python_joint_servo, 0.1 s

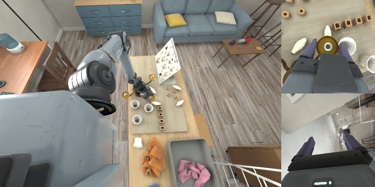R joints -20 138 -18 126 58 -50 26, 579 -395 1561, 98 -5 18, 18 24 -95, 94. L joints 31 74 -112 89 25 1 67, 294 451 919, 54 -27 -80, -45 -89 -1, 74. Torso joints 691. Base. Head 85 63. Camera 165 62 1804, 4 44 -89, 100 -9 0
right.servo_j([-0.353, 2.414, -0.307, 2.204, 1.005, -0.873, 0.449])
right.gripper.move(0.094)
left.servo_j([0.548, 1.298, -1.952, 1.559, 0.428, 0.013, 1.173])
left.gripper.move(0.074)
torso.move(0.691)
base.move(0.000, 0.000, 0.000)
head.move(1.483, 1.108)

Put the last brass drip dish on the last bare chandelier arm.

left.servo_j([0.548, 1.297, -1.952, 1.557, 0.428, 0.013, 1.173])
left.gripper.move(0.094)
head.move(1.481, 1.108)
